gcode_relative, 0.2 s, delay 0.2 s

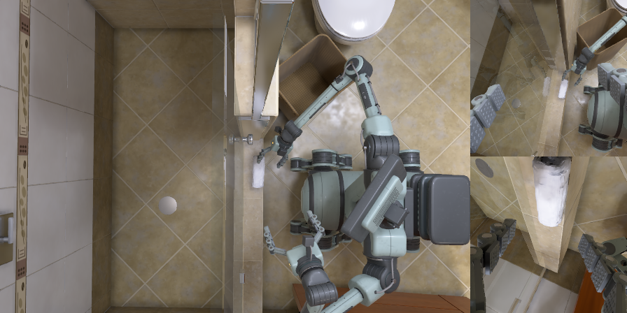R 429 -164 349, 36 56 -75, -93 21 -29, 85. L 411 1 1070, 26 -61 -74, -94 -35 -4, 116. Camera 524 -162 2293, 3 -1 -100, -100 -1 -3

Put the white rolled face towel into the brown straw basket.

T1 G91 G1 X10.6 Y8.9 Z-24.3
